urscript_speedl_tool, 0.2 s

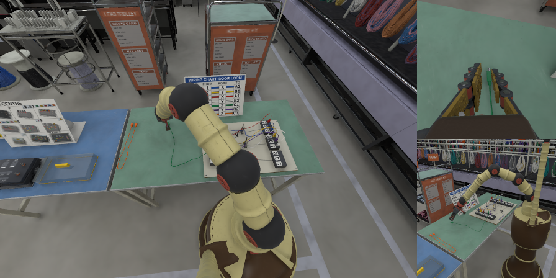R -294 823 688, -20 83 52, 93 0 37, 19. Base. Head -13 57. Camera 895, 0 84 54, 100 0 0

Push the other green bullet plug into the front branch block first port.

speedl(in_tool([-0.002, 0.006, -0.001, 0.00, 0.00, 0.00]), a=5)
rq_move(219)
set_base([0.000, 0.000, 0.00])
set_head([0.00, 0.00])
